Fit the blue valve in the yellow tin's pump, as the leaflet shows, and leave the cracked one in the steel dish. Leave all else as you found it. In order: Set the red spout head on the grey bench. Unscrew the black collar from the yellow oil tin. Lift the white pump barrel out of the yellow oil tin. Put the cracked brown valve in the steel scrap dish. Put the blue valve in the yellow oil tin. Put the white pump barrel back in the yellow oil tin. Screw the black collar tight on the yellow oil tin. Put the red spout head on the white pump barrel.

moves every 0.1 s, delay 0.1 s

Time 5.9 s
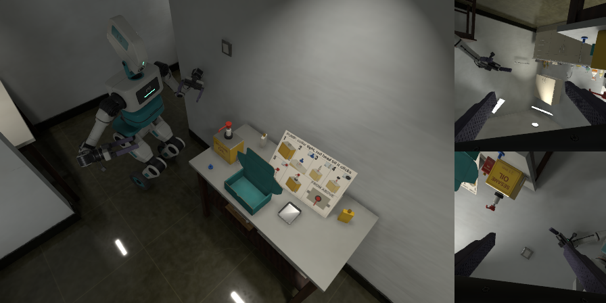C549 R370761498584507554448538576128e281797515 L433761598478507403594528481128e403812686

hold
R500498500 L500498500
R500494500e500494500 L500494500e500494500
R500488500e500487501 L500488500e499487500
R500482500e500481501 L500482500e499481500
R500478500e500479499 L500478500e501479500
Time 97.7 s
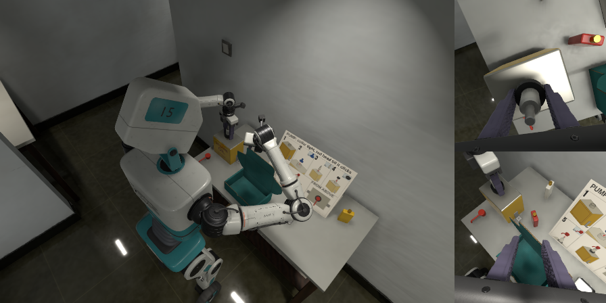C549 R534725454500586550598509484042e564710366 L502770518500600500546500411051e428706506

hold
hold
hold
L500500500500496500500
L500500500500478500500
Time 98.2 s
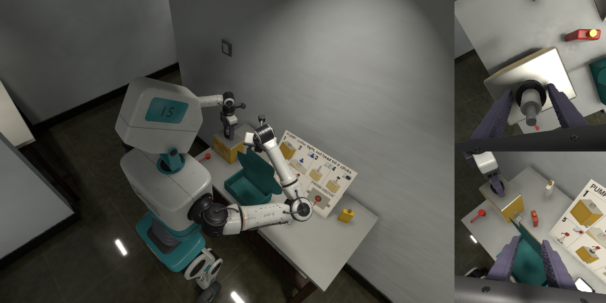C549 R534725454500586550598509484042e564710366 L502770518500600500543500410065e428706506

L500500500500458500500
L500500499500448500500
L500500499500447500500
L500500500500447500500
L500500500500447500500
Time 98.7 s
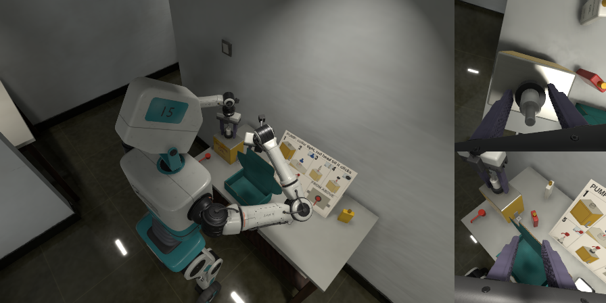C549 R534725454500586550598509484042e564710366 L502770518500600500595500470065e428707506

L500500500500447500500
L500500500500447500500
L500500500500447500500
L500500500500447499500
L500500500500447499500
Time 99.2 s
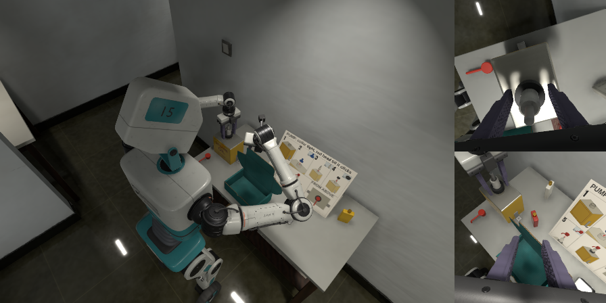C549 R534725454500586550598509484042e564710366 L502770518500600500577500564065e428708506

L500500500500446500500
L500500500500447500500
L500500500500447500500
L500500500500447500500
L500500500500447500500
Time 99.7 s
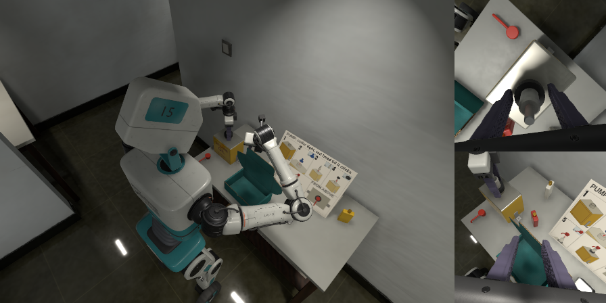C549 R534725454500586550598509484042e564710366 L502770518500600500487500599065e428709506

L500500500500447500500
L500500500500447500500
L500500500500447500500
L500501500500447500500
L500501500500447500500
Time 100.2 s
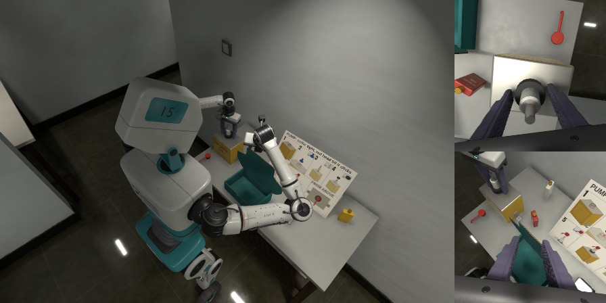C549 R534725454500586550598509484042e564710366 L502770518500600500410500543065e428711506

L500500500500447500500
L500499500500446500500
L500500500500446500500
L500500500500447501500
L500500500500447501500
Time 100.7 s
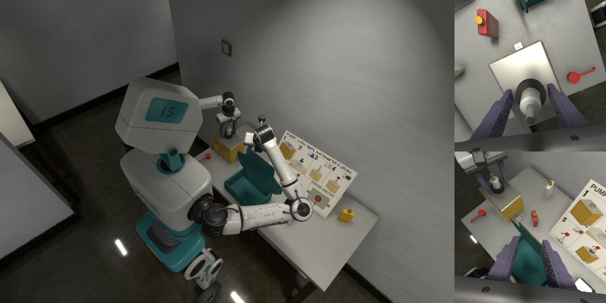C549 R534725454500586550598509484042e564710366 L502770518500600500416500446065e428712505

L500500500500447500500e502509498
L500500500500451500500
L500500500500469500500
L500500500
hold
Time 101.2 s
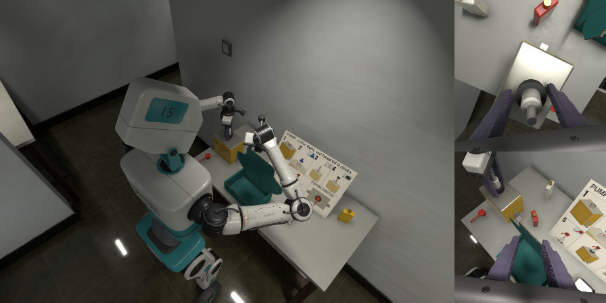C549 R534725454500586550598509484042e564710366 L502770518500600500478500403065e429715505

L500500500500500500460
L500500500500500500460
L500500500500500500460
hold
L500500500500500500460
L500500501500500500490
L500500501500504500490
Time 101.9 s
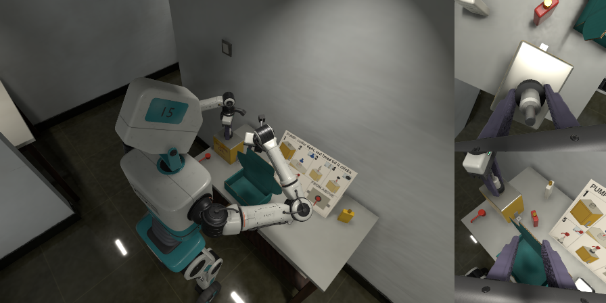C549 R534725454500586550598509484042e564710366 L502770518500600500478500402051e429715505

L500500501500523500490
L500500501500542500500
L500500501500551500500
L500500501500553500500
L500500501500554500500
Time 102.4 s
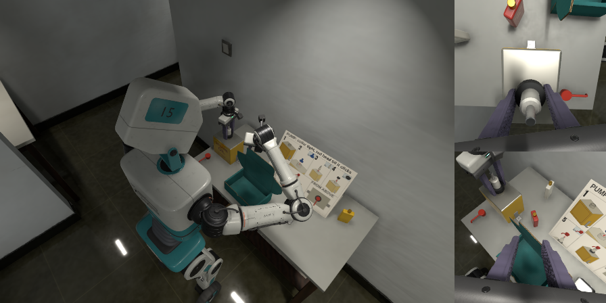C549 R534725454500586550598509484042e564710366 L502771518500600500432500427051e429714505

L500500501500554500500
L500500501500553500500
L500500501500553500500
L501500501500554500500
L501500501500554500500
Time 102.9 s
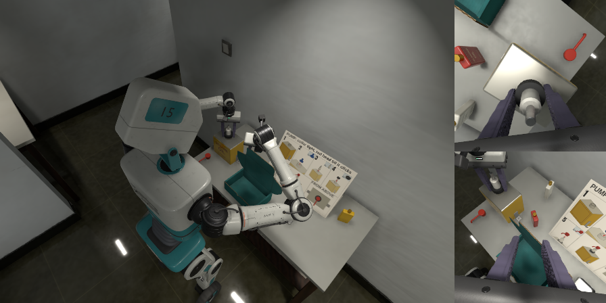C549 R534725454500586550598509484042e564710366 L502771518500600500402500518051e429712505

L501500501500553500500
L501500501500553500500
L501500501500554500500
L501500501500554500500
L501500501500554500500
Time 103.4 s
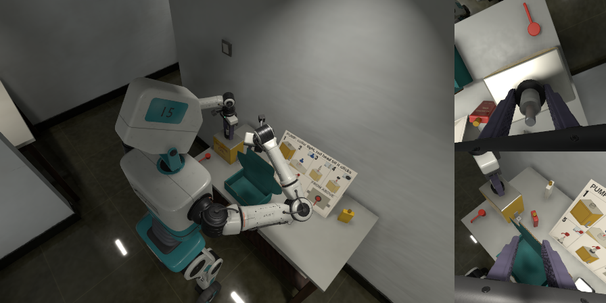C549 R534725454500586550598509484042e564710366 L502771518500600500462500593051e428710506

L501500501500553500500
L501500501500553500500
L501500501500554500500
L501500501500554500500
L501500501500553500500
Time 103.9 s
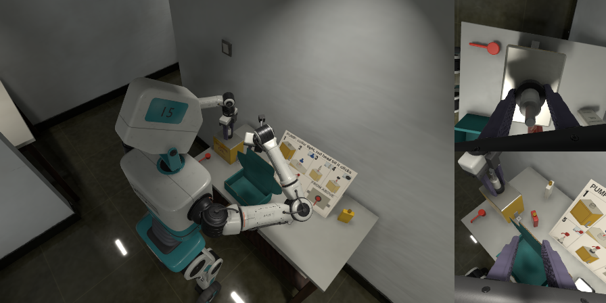C549 R534725454500586550598509484042e564710366 L502771518500600500558500581051e428709506

L501500501500553500500
L501500501500554500500
L501500501500554500500
L500500501500554500500
L500500501500553500500
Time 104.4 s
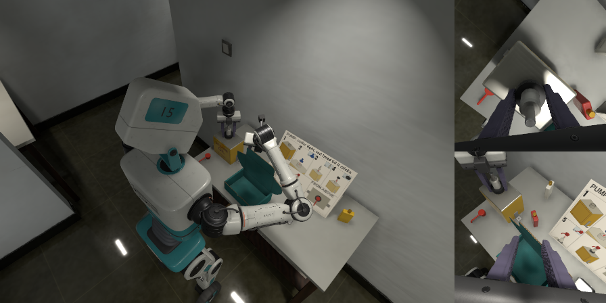C549 R534725454500586550598509484042e564710366 L502771518500600500600500495051e428708506

L500500501500553500500
L500500501500554500500
L500500501500550500500
L500500501500531500500
L500500501500511500500
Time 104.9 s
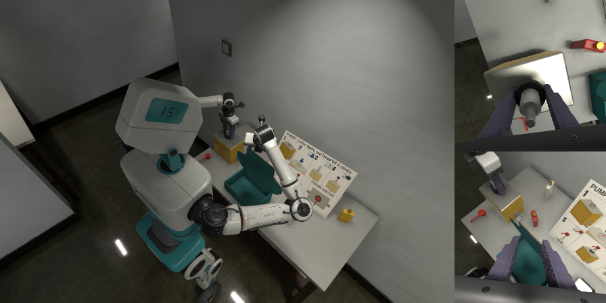C549 R534725454500586550598509484042e564710366 L502771518500600500551500414051e428707506

hold
hold
L500500501500500500514
hold
hold
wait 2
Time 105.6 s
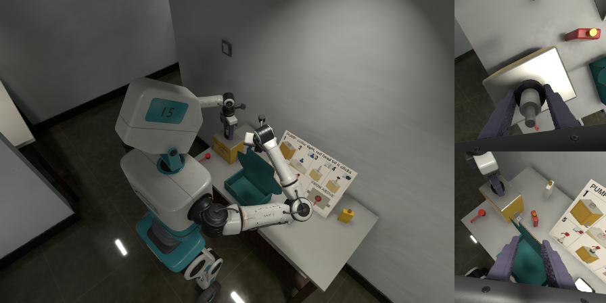C549 R534725454500586550598509484042e564710366 L502771518500600500542500409059e428707506

hold
L500500500500488500500
L500500500500467500500
L500500500500452500500
L500500499500447500500
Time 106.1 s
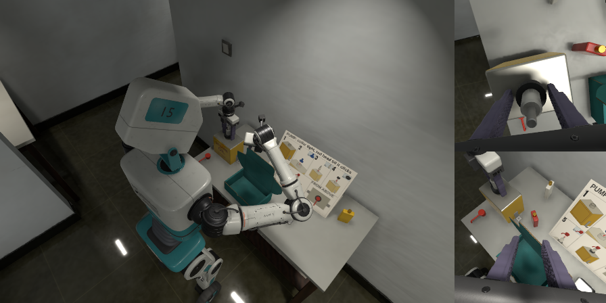C549 R534725454500586550598509484042e564710366 L502771519500600500569500428065e428707506

L500500499500447500500
L500500500500447500500
L501500500500447500500
L500500500500447500500
L500500500500447500500
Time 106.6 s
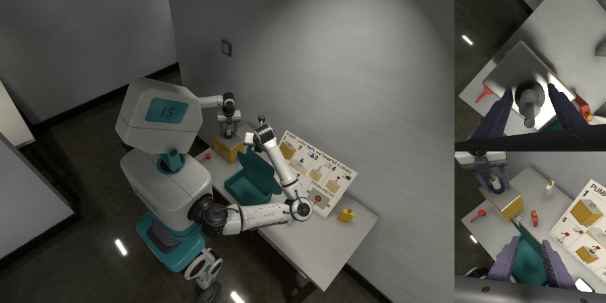C549 R534725454500586550598509484042e564710366 L502771518500600500598500519065e428708506

L500500500500447500500
L500500500500447500500
L500500500500447500500
L500500500500447500500
L500501500500447500500
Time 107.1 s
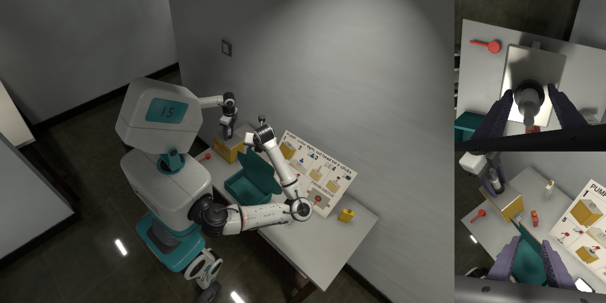C549 R534725454500586550598509484042e564710366 L502771518500600500537500593065e428709506

L500500500500447500500
L500500500500447500500
L500500500501447500500
L500500500501447500500
L500500500500447499500
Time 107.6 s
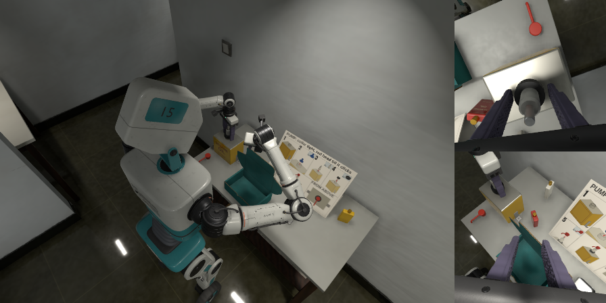C549 R534725454500586550598509484042e564710366 L502771518500600500442500581065e429710506

L500500500500447499500
L500500500500447500500
L500500500500447500500
L500500500500447500500
L500500500500447500500
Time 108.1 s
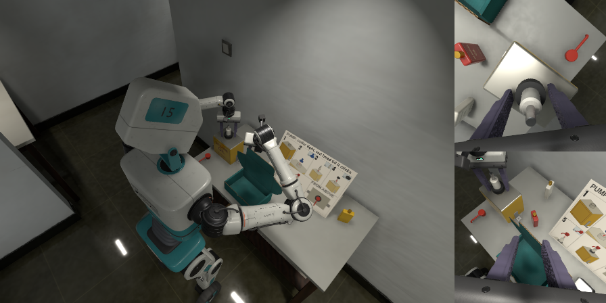C549 R534725454500586550598509484042e564710366 L502771518500600500400500494065e428712506

L500500500500447500500
L500500500500447500500
L500500500499447500500
L500500500499447500500
L500500500500459500500
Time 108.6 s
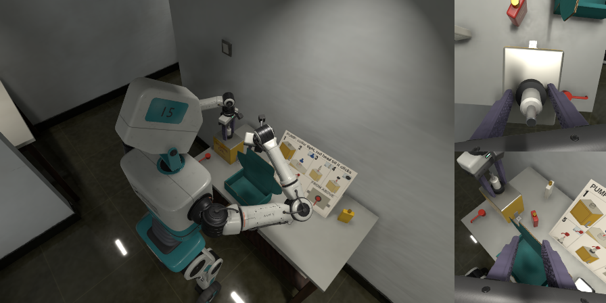C549 R534725454500586550598509484042e564710366 L502771519500600500451500413065e429714505

L500500500500480501500
hold
L500500500500500500500
L500500500500501500460
L500500500500500500460
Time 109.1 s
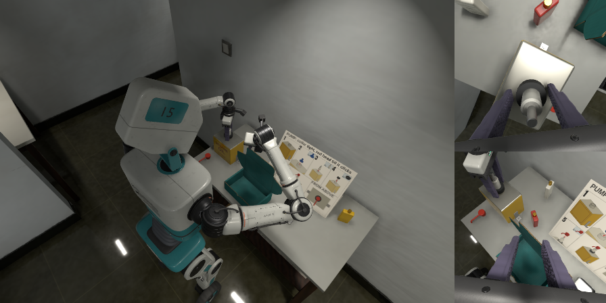C549 R534725454500586550598509484042e564710366 L502771519500600500477500403065e429714505

L500500499500500500460
hold
hold
L500500501500500500460
L500500501500500500490
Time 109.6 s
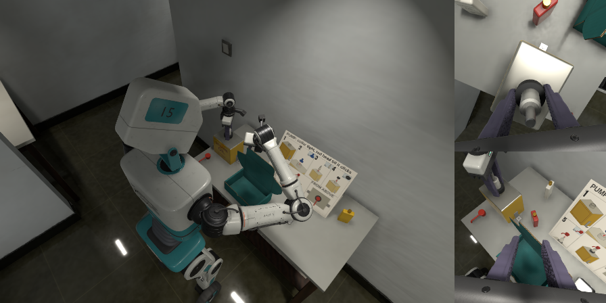C549 R534725454500586550598509484042e564710366 L502771518500600500476500403050e429714505

L500500501500500500490
L500500501500512500490
L500501501500533500500
L500501501500548500500
L500501501500553500500
L500501501500553500500
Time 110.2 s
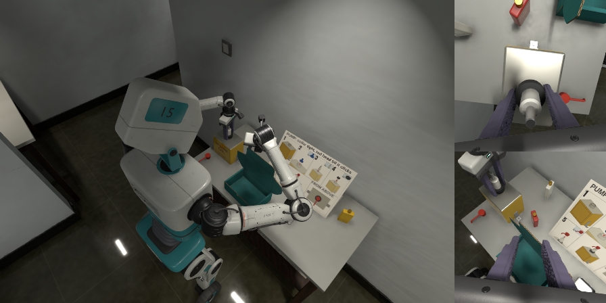C549 R534725454500586550598509484042e564710366 L502771518500600500438500421050e429713505

L500501502500553500500
L500501502500554500500
L500501502500554500500
L500501502500553500500
L501501502500553500500
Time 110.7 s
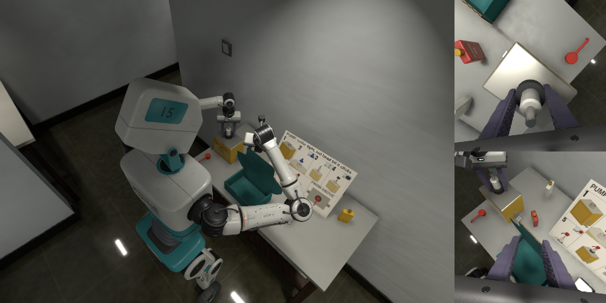C549 R534725453500586550598509484042e564710366 L502771518500600500401500510050e428712506

L501501502500553500500
L501501502500553500500
L501501502500553500500
L501501501500553500500
L501501501500553500500
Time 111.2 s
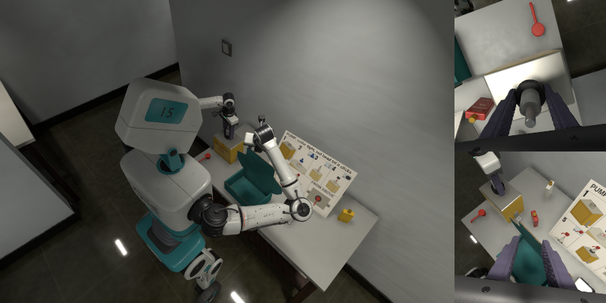C549 R534725454500586550598509484042e564710366 L502771518500600500455500589050e428710506

L501501501500554500500
L501501501500554500500
L501501501500553500500
L501501501500553500500
L501501501500553500500
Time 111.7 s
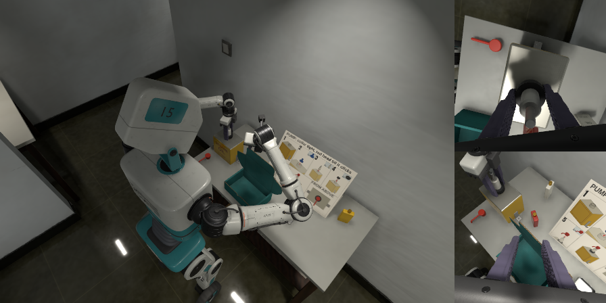C549 R534725454500586550598509484042e564710366 L502771518500600500551500586050e428709506

L501501501500553500500
L501501501500553500500
L501501501500554500500
L501501501500554500500
L501501501500553500500
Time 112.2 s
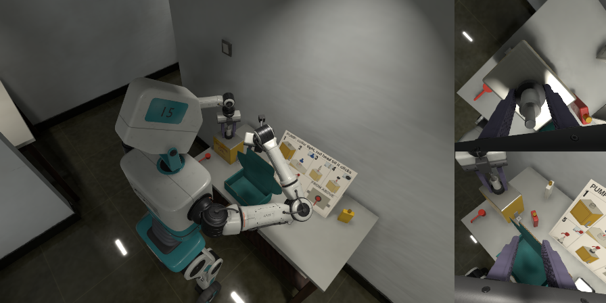C549 R534725454500586550598509484042e564710366 L502772518500600500600500503050e428708506

L500501501500553500500
L500501501500553500500
L500501501500553500500
L500501501500541500500
L500501501500520500500
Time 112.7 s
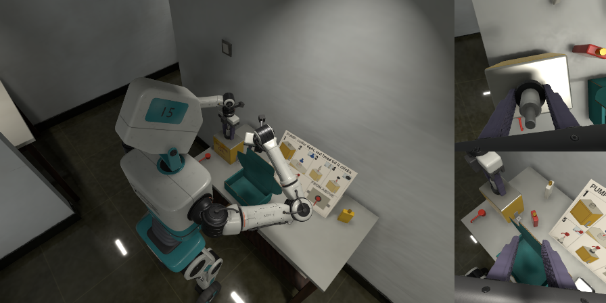C549 R534725454500586550598509484042e564710366 L502772518500600500557500418050e428707506

hold
hold
L500500501500500500515
hold
hold
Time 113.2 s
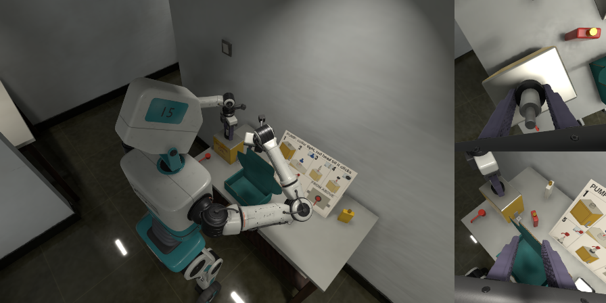C549 R534725454500586550598509484042e564710366 L502772518500600500541500409050e428706506

hold
L500500499500496500500
L500500499500478500500
L500501500500458500500
L500501500500448500500
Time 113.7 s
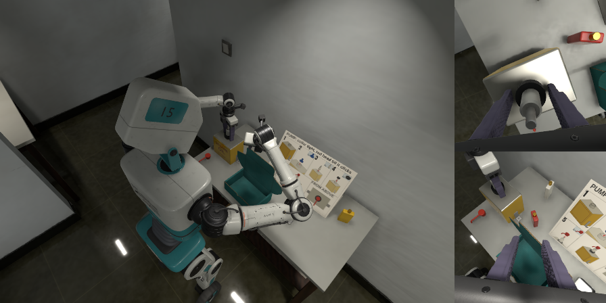C549 R534725454500586550598509484042e564710366 L502772518500600500553500415065e428707506

L500500500500447500500
L500499500500447500500
L500500500500447500500
L500500500500447500500
L501500500500447500500
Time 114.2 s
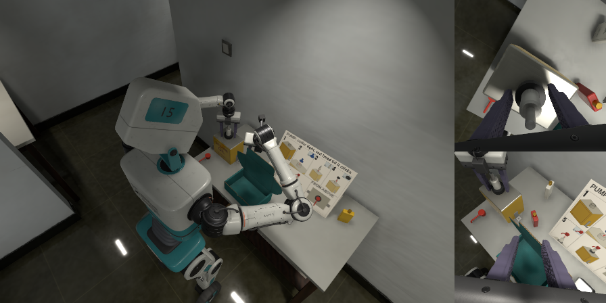C549 R534725454500586550598509484042e564710366 L502772518500600500600500498065e428707506

L501500500500446500500
L500500500500446500500
L499500500500447500500
L499500500500447500500
L500500500500447500500
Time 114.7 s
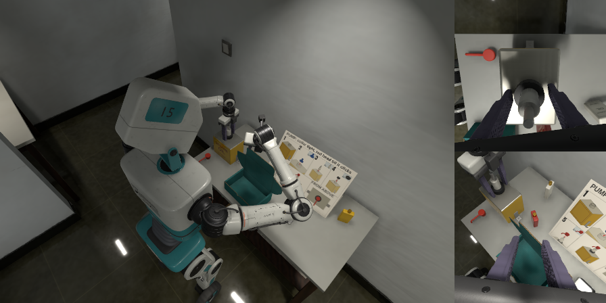C549 R534725454500586550598509484042e564710366 L502772518500600500555500583065e428708506

L500500500500447500500
L500500500500447500500
L500500500500447500500
L500500500500447500500
L500500500501447500500e501507499
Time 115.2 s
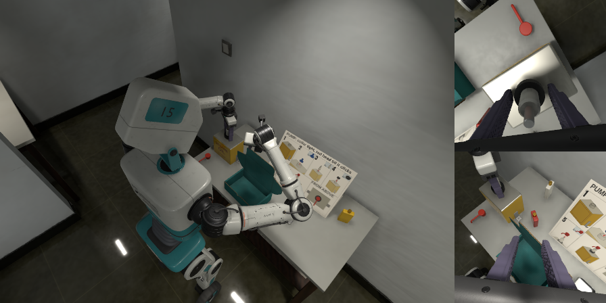C549 R534725454500586550598509484042e564710366 L502772518500600500459500591065e428710506

L500500500501447500500
L500501500500447500500
L500500500500447500500
L500500500500447500500
L500500500500447500500
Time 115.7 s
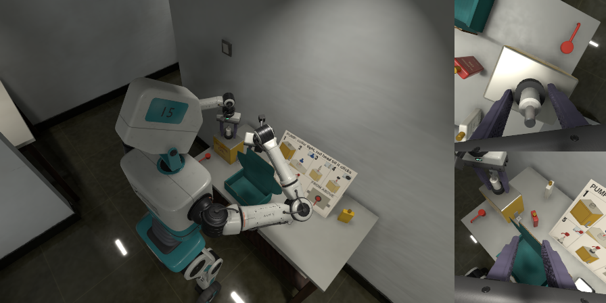C549 R534725454500586550598509484042e564710366 L502772519500600500401500515065e428712505

L500500500500447500500
L500500500500447500500
L500500500500447500500
L500500500500447500500
L500500499500450500500
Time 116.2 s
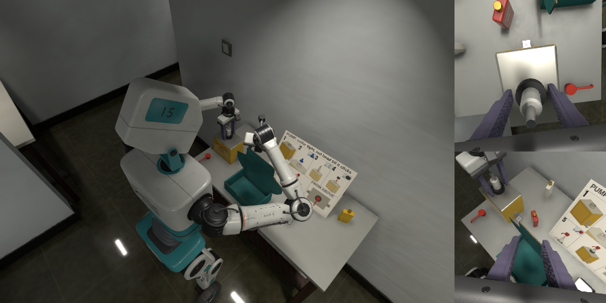C549 R534725454500586550598509484042e564710366 L502772519500600500434500425065e429714505

L500501499500469500500
L501500500500489500500
hold
L500499500500500500460
L500500500500500500460
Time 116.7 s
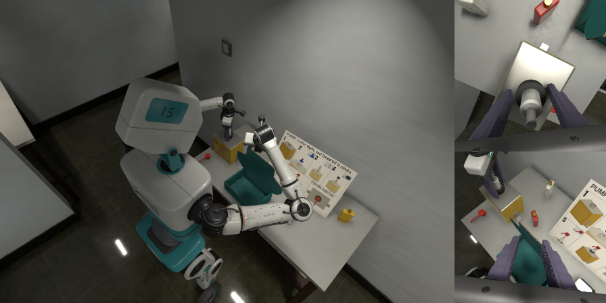C549 R534725454500586550598509484042e564710366 L502772518500600500477500403065e429715505

L500500500500500500460
hold
L500500500500501500460
L500500501500500500490
L500500501500503500490
L500500501500522500490
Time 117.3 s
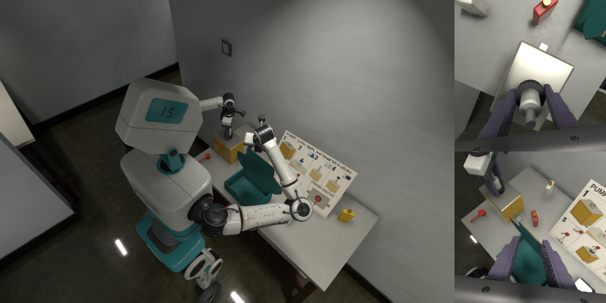C549 R534725454500586550598509484042e564710366 L502772518500600500477500403051e429715505

L500500501500543500500
L500500501500552500500
L500500501500553500500
L500500502500553500500
L500500502500554500500
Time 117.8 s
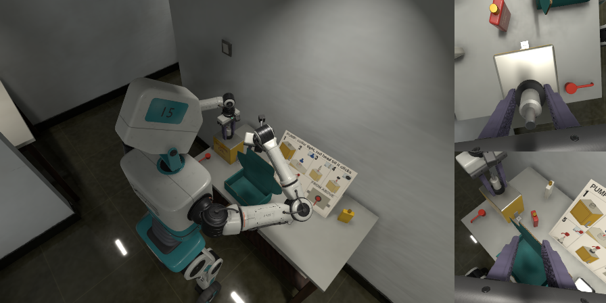C549 R534725454500586550598509484042e564710366 L502772518500600500418500443051e429714505

L500500502500554500500
L500500502500553500500
L500500502500553500500
L501500502500554500500
L501500502500554500500
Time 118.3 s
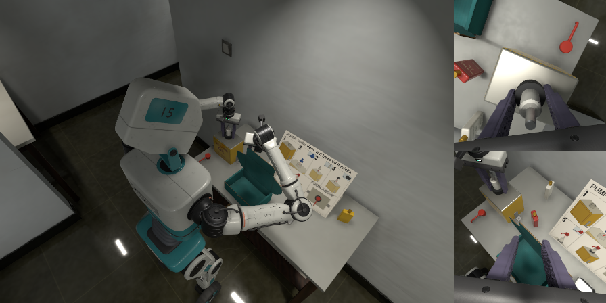C549 R534725454500586550598509484042e564710366 L502772518500600500407500538051e428712506

L501500502500553500500
L501500502500553500500
L501500502500554500500
L501500501500554500500
L501500501500553500500
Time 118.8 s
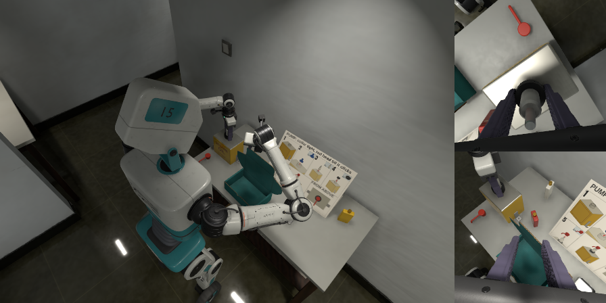C549 R534725454500586550598509484042e564710366 L502772518500600500482500598051e428710506

L501500501500553500500
L501500501500554500500
L501500501500554500500
L501500501500554500500
L501500501500554500500
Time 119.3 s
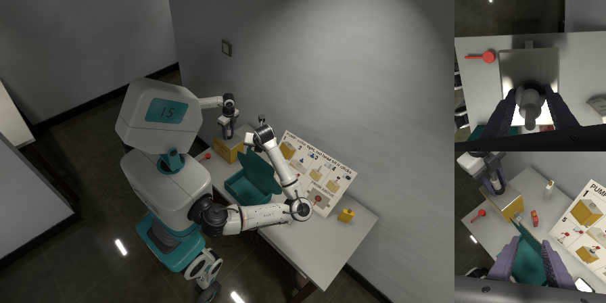C549 R534725454500586550598509484042e564710366 L502772518500600500573500568051e428709506

L501500501500550500500
L501500501500531500500
L501500501500511500500
hold
hold
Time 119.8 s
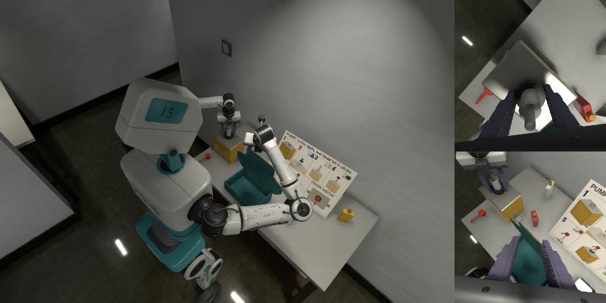C549 R534725454500586550598509484042e564710366 L502772518500600500600500507051e428708506

L501500501500511500500
L501500501500522500500
L500500501500526500500
L500500501500526500500
L500500501500520500500
